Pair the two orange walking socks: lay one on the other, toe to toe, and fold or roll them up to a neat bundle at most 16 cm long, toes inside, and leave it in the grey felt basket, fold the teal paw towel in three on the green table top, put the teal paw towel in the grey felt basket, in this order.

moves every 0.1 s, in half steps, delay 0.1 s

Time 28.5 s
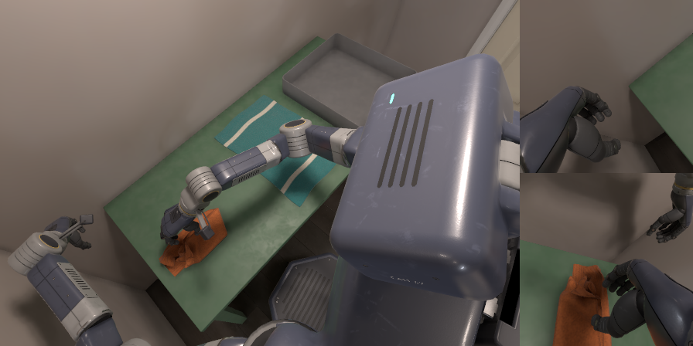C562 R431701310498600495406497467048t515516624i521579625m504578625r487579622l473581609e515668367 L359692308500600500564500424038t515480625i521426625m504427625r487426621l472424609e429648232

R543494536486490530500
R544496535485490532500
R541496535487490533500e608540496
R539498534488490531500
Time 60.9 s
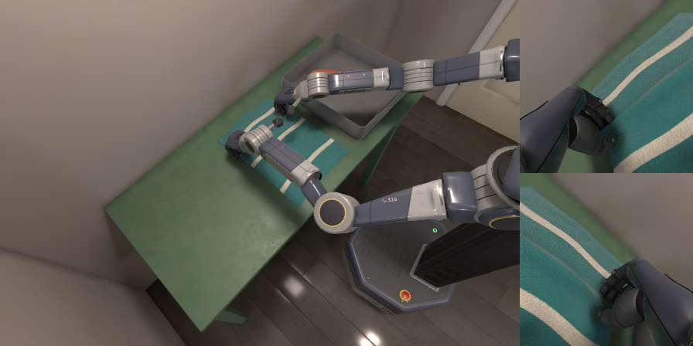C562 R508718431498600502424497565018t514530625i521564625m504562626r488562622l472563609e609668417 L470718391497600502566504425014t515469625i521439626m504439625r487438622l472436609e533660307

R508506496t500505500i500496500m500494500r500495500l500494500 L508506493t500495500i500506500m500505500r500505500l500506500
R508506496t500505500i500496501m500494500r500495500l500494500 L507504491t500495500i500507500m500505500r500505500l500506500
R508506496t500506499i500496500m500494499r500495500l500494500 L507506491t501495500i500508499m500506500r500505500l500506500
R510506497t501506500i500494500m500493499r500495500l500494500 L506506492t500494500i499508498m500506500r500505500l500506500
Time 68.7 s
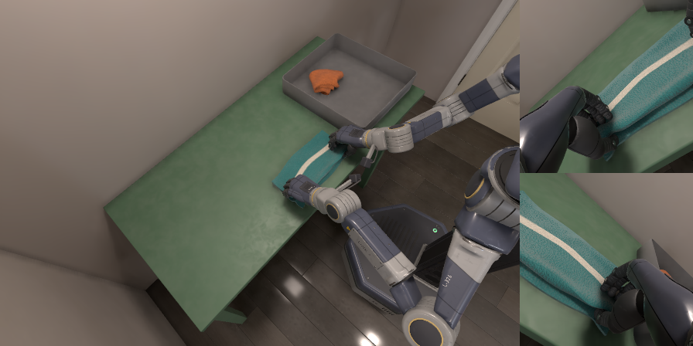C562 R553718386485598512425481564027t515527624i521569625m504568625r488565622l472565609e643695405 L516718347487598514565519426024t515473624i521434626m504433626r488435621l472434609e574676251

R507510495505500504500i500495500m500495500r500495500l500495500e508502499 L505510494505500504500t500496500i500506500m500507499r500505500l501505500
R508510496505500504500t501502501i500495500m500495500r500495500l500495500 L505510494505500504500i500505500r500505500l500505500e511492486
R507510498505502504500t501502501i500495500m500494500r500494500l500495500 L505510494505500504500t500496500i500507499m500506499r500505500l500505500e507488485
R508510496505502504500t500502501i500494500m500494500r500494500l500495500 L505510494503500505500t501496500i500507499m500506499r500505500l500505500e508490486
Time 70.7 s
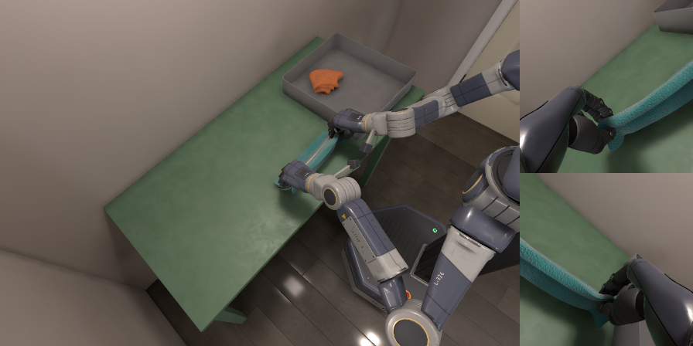C562 R548702391482597516426476563003t516538624i521555626m505557626r488549622l472551609e635691409 L512702352484597519564525428004t516461623i524443626m505441626r487447622l472447609e562667249

hold
Rt504537481m499486494r500499500
R497490508 L496490505
R485472519 L485470516
R475452529502500501500t504537480i497477490 L475450529
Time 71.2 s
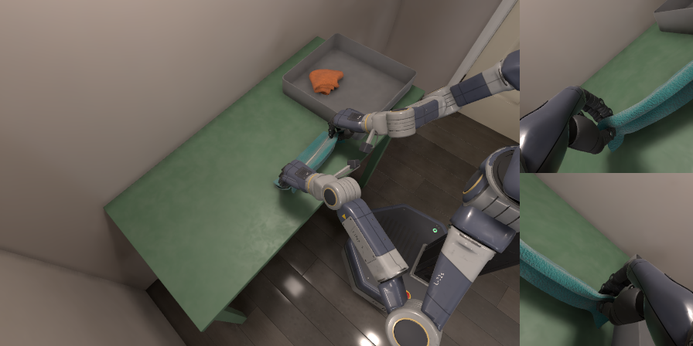C562 R547700392481597516426476563003t516538624i522555626m503556626r488548622l472550609e633689411 L511700352484597519564525428004t516461623i524443626m505441626r487447622l472447609e559666250

R467438535r500499500 L467438538500502503500
R467428538l500499500 L467428538e434456535
R474422536497502500500t504538480m502487494 L474422536498500499500e433444533
R484418536497500498500 L484418536497500498500e436442539
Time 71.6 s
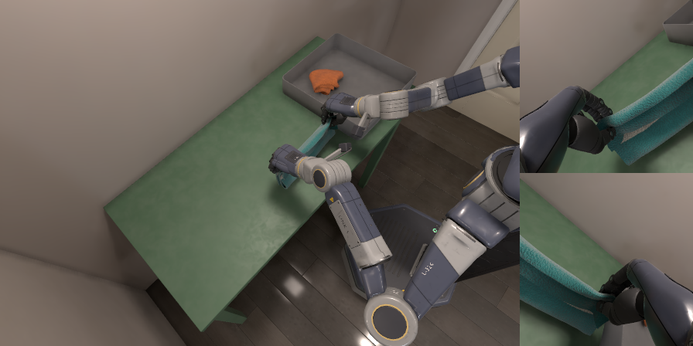C562 R540688398481597517426475563002t516537624i522554626m503555626r488547622l472550609e625684414 L504689359483597519564525427004t516461623i524443626m505441626r487447622l472447609e549660255

R491418537497500498500 L491416537497500498500e442440541
R505430545497500498500 L505428545497500498500
R525452558e504480534 L524454560
R540474572498500499500e530498536 L540476572498500499500
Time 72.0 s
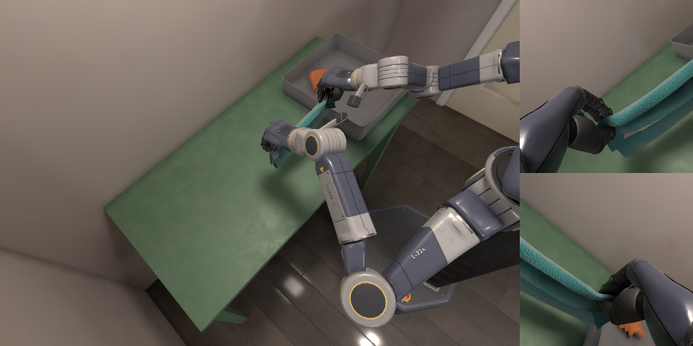C562 R538672406483598514426478564002t516537625i522554626m503555626r488547622l472549609e617675419 L502672368486598516564522426004t516461623i524443626m505441626r487447622l472447609e536647264

R549490577e546512532 L546490577
R552498577 L550496578
R553500575 L552500577
R553500575501502498500 L550500575e481490585
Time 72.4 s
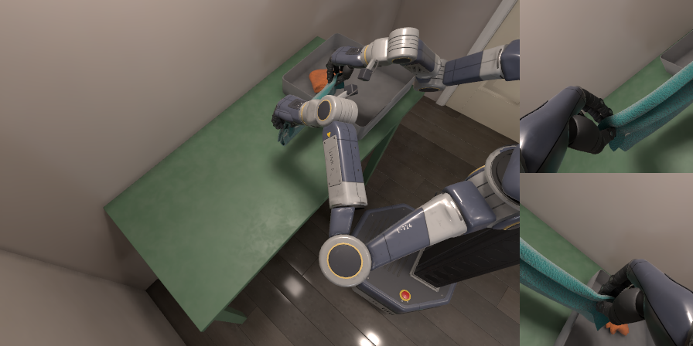C562 R549669425483598513426479564002t516537625i522554626m503555626r488547622l472549609e630678427 L512669386487598515564521426004t516461623i524443626m505441626r487447622l472447609e528644285

R551500574 L550500575e486486586
R551500574 L550498575e491488585
R550498575 L550498575e497488587
R550498575 L550498575
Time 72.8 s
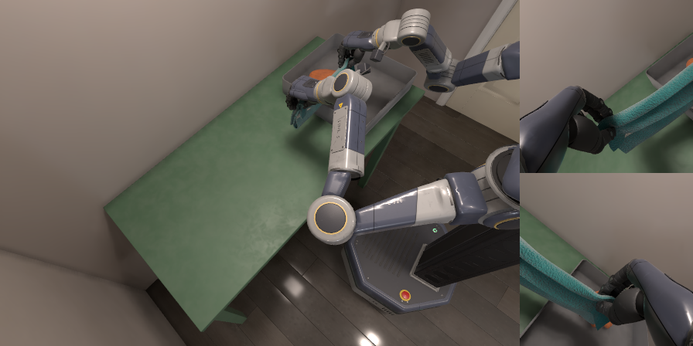C562 R560669441484598514426479564002t516537625i522554626m503555626r488547622l472549609e641681429 L523669403486598516564521426004t516461623i524443626m505441626r487447622l472447609e526641304

R551500574 L548500574500502500500
R551500574 L548500574
R550498573 L548498574e520486585
R550500573 L548500574e523484580
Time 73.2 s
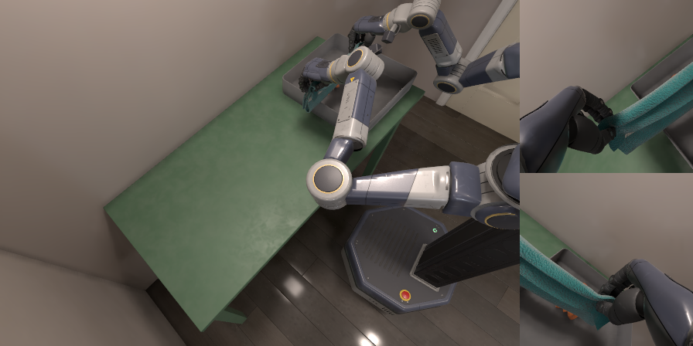C562 R569669456484598514426479564002t516537625i522554626m503555626r488547622l472549609e648683430 L532669418487598515564520426004t516461623i524443626m505441626r487447622l472447609e528640318

R550504573 L548504574
R548518569500502500500e537506499 L546518567
R541540558 L541540558
R535560546 L532560546
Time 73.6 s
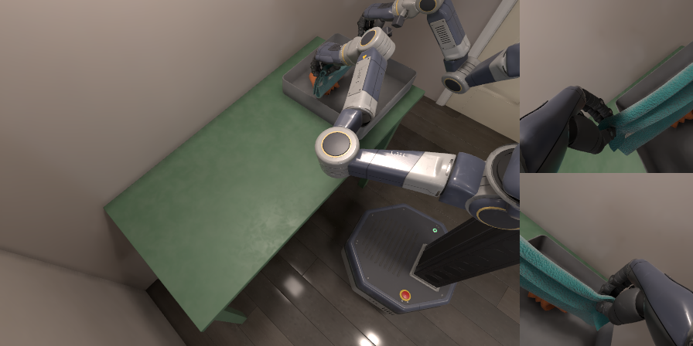C562 R580671472484598514427479565002t516537625i522554626m503555626r488547622l472549609e656684431 L542671435487598515564520426004t516461623i524443626m505441626r487447622l472447609e534638335

R531570535i497478489 L529572534e529528534
R533572516501500498500 L533574516500500500500e524528521
R540568488497500495500 L541568490495500496500
R547560466493500492500 L547560466492500494500
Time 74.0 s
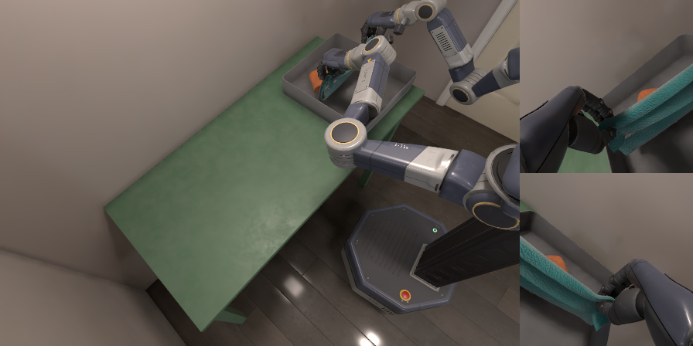C562 R587686481485598513427480565002t516537625i522553626m503555626r488547622l472549609e662690421 L550686443487598515564520426004t516461623i524443626m505441626r487447622l472447609e541644343

R551552451492500491500 L551554451493500492500
R552548447492500491500 L551550446492500491500t504466482e501530483
R551546446493500489500 L550548443489500491500m500512495e501524486
R549546447495500491500t505539479 L551546446491500493500e503524487
